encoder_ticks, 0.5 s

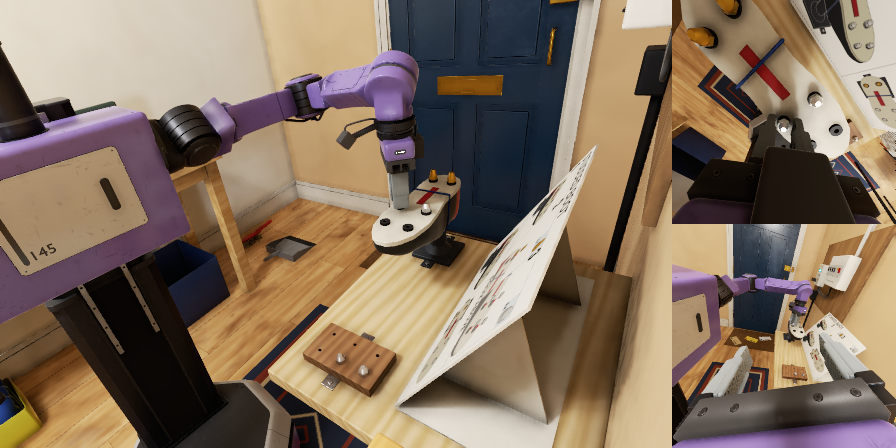R joints 133 79 63 129 11 -55 99, 364 -90 1173, -6 99 -15, 90 12 41, 94. L joints 139 89 51 108 51 123 -157, 425 458 966, 0 1 -100, 73 -69 0, 24. Torso joints 690. Camera 827 -36 1293, -67 55 -50, 69 71 -14
3562,2950,2769,3517,2170,1423,3176,94,3630,3059,2628,3273,2626,3450,256,24,690

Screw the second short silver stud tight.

3562,2950,2769,3517,2170,1423,3176,94,3627,3057,2630,3272,2626,3454,895,24,690
